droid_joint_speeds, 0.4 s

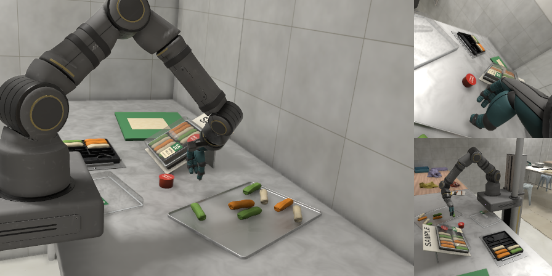R joints -24 42 -29 104 -108 -66 40, 458 122 74, 4 8 -100, -4 100 8, 23, tips 11 17 104, 18 53 105, 3 53 106. Torso joints 569. Base. Camera 13 -848 510, 41 86 -30, 91 -41 9

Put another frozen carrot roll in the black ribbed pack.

[0.51, 0.68, -0.01, -1.14, -0.09, -0.46, 0.28, 0.71, 0.000, 0.000, 0.000, 0.000, 0.003, 0.000, 0.000, 0.000, 0.000, 0.000, 0.000, 0.000, 0.000]
